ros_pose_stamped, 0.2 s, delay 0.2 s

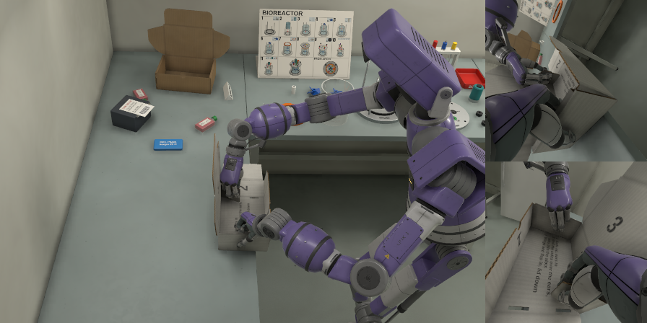R 554 -142 845, -10 0 -100, 39 92 -4, 0, tips 13 37 124, 24 52 124, 6 51 125, -10 42 56. L 544 58 844, 50 7 -86, -6 100 4, 11, tips 15 -33 125, 23 -59 125, 6 -58 124, -10 -42 57. Base. Camera 624 1122 2137, -5 -74 -67, -100 3 4
right_pose: {position: {x: 0.5535, y: -0.1420, z: 0.8454}, orientation: {x: -0.201, y: -0.978, z: 0.012, w: 0.047}}
right_gripper: {position: 0.0000}
right_thumb: {thumb_x: 0.0134, thumb_y: 0.0366, thumb_z: 0.1243}
right_index: {index_x: 0.0237, index_y: 0.0517, index_z: 0.1243}
right_middle: {middle_x: 0.0061, middle_y: 0.0512, middle_z: 0.1248}
right_ring: {ring_x: -0.0098, ring_y: 0.0424, ring_z: 0.0562}
left_pose: {position: {x: 0.5437, y: 0.0582, z: 0.8436}, orientation: {x: -0.023, y: 0.964, z: 0.029, w: 0.262}}
left_gripper: {position: 0.0109}
left_thumb: {thumb_x: 0.0148, thumb_y: -0.0328, thumb_z: 0.1253}
left_index: {index_x: 0.0230, index_y: -0.0592, index_z: 0.1245}
left_middle: {middle_x: 0.0061, middle_y: -0.0584, middle_z: 0.1243}
left_ring: {ring_x: -0.0104, ring_y: -0.0416, ring_z: 0.0573}
base: {forward: 0.0000, left: 0.0000, turn_left: 0.000}

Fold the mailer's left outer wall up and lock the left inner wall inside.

right_pose: {position: {x: 0.5533, y: -0.1416, z: 0.8417}, orientation: {x: -0.203, y: -0.977, z: 0.010, w: 0.057}}
right_thumb: {thumb_x: 0.0155, thumb_y: 0.0424, thumb_z: 0.1229}
right_index: {index_x: 0.0233, index_y: 0.0505, index_z: 0.1238}
right_middle: {middle_x: 0.0059, middle_y: 0.0494, middle_z: 0.1238}
right_ring: {ring_x: -0.0098, ring_y: 0.0421, ring_z: 0.0583}
left_pose: {position: {x: 0.5452, y: 0.0581, z: 0.8398}, orientation: {x: -0.025, y: 0.963, z: 0.024, w: 0.268}}
left_gripper: {position: 0.0005}
left_thumb: {thumb_x: 0.0153, thumb_y: -0.0419, thumb_z: 0.1231}
left_index: {index_x: 0.0230, index_y: -0.0585, index_z: 0.1245}
left_ring: {ring_x: -0.0105, ring_y: -0.0419, ring_z: 0.0600}
